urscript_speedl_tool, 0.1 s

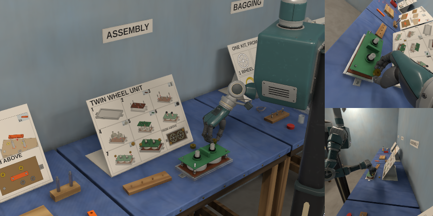R 216 910 1540, 0 100 0, -87 0 -50, 18, tips 13 30 124, 24 62 126, 6 63 125, -10 43 56, -22 42 51. Base. Camera 980, 0 45 89, 100 -1 0

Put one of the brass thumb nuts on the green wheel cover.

speedl(in_tool([0.003, 0.003, 0.002, 0.01, 0.02, 1.66]), a=5)
rq_move(247)
set_thumb([0.007, -0.011, 0.004])
set_index([0.001, 0.012, -0.002])
set_middle([0.000, 0.000, 0.000])
set_ring([0.000, 0.000, 0.000])
set_little([0.000, 0.000, 0.000])
set_base([0.000, 0.000, 0.00])
